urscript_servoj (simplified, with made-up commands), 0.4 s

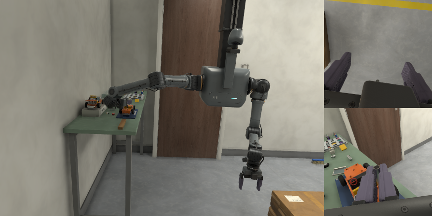R joints 100 37 109 76 38 94 151, 46 -685 964, -88 45 -17, 45 89 -1, 10. L joints 6 -2 -18 88 -3 -94 21, 451 108 583, 0 0 -100, 0 -100 0, 94. Torso joints 286. Base. Camera 1591 -397 1325, -97 -3 -25, -4 100 5
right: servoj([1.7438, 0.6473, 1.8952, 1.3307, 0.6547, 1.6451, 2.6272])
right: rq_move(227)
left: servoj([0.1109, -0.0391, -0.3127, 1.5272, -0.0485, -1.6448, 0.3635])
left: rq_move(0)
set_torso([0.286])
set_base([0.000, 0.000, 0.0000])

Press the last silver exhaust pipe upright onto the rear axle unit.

right: servoj([1.6842, 0.6496, 1.9818, 1.3173, 0.5273, 1.6496, 2.5481])
right: rq_move(254)
left: servoj([0.1107, -0.0396, -0.3117, 1.5266, -0.0488, -1.6440, 0.3627])
set_base([0.000, 0.000, 0.0001])
